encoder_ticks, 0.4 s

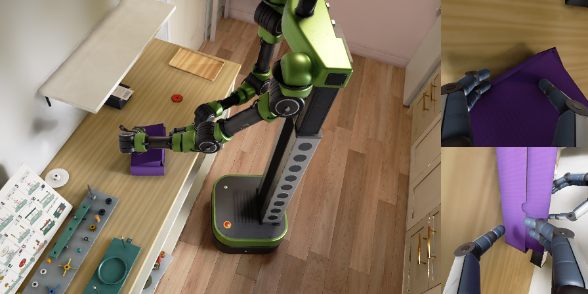R joints -40 -7 103 -7 -87 34, 476 8 943, 79 7 -61, 61 7 79, 34, tips 0 -24 145, 12 23 147, -12 32 147. L joints -4 36 46 55 -94 53, 668 37 956, 19 -37 -91, -54 -81 22, 82, tips 0 51 145, 12 -48 147, -12 -48 147. Torso joints 771. Base. Camera 420 1127 2434, -9 -59 -80, -100 3 9
1594,1973,3221,1963,1063,2432,34,0,-24,145,12,23,147,-12,32,147,1998,2456,2572,2672,984,2647,82,0,51,145,12,-48,147,-12,-48,147,771,0,0,2048

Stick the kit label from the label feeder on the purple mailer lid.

1697,1884,3324,1932,1088,2419,30,0,-24,145,12,23,146,-12,23,146,1953,2320,2892,2553,1035,2933,80,0,49,145,12,-47,146,-12,-49,147,771,0,0,2048
